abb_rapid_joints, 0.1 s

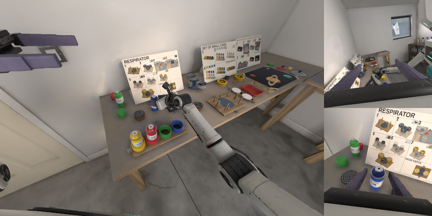R joints 42 -4 -36 67 -147 47 -13, 668 111 83, 60 60 -53, 71 -70 0, 80. L joints 28 46 29 110 -58 87 -28, 405 269 451, 37 -93 -7, -93 -37 -2, 128. Torso joints 380. Base. Head 6 45. Camera 151 8 532, 71 7 -71, 10 -99 0
T_ROB_R: MoveAbsJ [42.1,-3.7,-35.7,67.3,-147.2,47.1,-13.3], vmax, fine, tool0;
T_ROB_R: g_MoveTo 79.9;
T_ROB_L: MoveAbsJ [27.8,46.5,29.3,110.4,-58.3,87.2,-28.0], vmax, fine, tool0;
T_ROB_L: g_MoveTo 128.0;
Set_torso [380.3];
Set_base [0.0,0.0,0.0];
Set_head [5.8,44.8];

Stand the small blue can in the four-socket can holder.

T_ROB_R: MoveAbsJ [42.1,-3.8,-35.8,67.0,-147.3,46.8,-13.4], vmax, fine, tool0;
T_ROB_R: g_MoveTo 39.9;
